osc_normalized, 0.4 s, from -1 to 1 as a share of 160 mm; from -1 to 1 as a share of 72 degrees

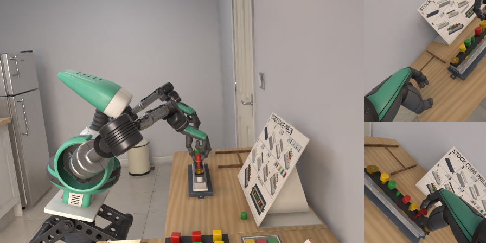R 482 -59 128, 0 0 -100, 98 21 0, 13, tips 15 33 124, 24 61 125, 6 61 125, -10 42 56, -22 41 51. L 448 292 152, 0 0 -100, -97 26 0, 36, tips 15 -21 124, 23 -72 125, 6 -72 125, -10 -40 66, -21 -39 60. Base. Camera 468 -1352 544, -3 98 -21, 100 1 -7

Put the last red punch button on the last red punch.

[-0.005, 0.003, -0.031, 0.017, -0.003, 0.000, 0.99, 0.000, 0.000, 0.000, 0.000, 0.000, 0.000, 0.000, 0.000, 0.000, 0.000, 0.000, 0.000, 0.000, 0.000, 0.000, 0.000, 0.000, 0.000, 0.000, 0.000, 0.000, 0.25, 0.000, 0.000, 0.000, 0.000, 0.000, 0.000, 0.000, 0.000, 0.000, 0.000, 0.000, 0.000, 0.000, 0.000, 0.000, 0.000, 0.000, 0.000]
